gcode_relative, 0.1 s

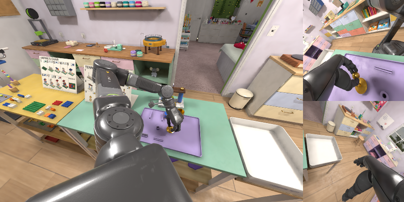R 456 -209 381, 0 0 -100, 100 0 0, 96, tips 15 -12 123, 21 106 124, 4 106 125, -13 107 122, -28 104 102. L 277 347 75, -1 0 -100, -16 99 0, 18, tips 15 -27 124, 24 -59 126, 7 -61 125, -10 -40 59, -21 -40 53. Base. Head 66 42. Camera 32 77 611, 29 67 -68, 91 -41 -1

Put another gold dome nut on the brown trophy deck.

T2 G91 G1 X3.7 Y10.1 Z6.6 A0.0 B0.0 C6.4 S2.6
